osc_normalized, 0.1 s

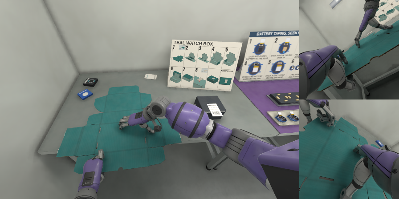R 438 -58 848, 1 1 -100, 43 90 1, 96, tips 15 -37 106, 21 129 107, 4 132 108, -13 131 104. L 335 113 843, 54 -10 -84, -82 15 -55, 22, tips 16 -21 106, 17 -73 107, 6 -44 74, -10 -40 66. Base. Head -17 46. Camera 112 -24 1407, 67 -21 -72, -29 -96 0

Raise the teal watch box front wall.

[0.000, 0.000, 0.000, 0.000, 0.000, 0.000, -1.00, 0.000, 0.000, 0.000, 0.000, 0.000, 0.000, 0.000, 0.000, 0.000, 0.000, 0.000, 0.000, -0.003, 0.001, 0.020, 0.003, 0.025, -0.001, 0.55, 0.000, 0.000, 0.000, 0.000, 0.000, 0.000, 0.000, 0.000, 0.000, 0.000, 0.000, 0.000, 0.000, 0.000, 0.000, 0.000, 0.000]
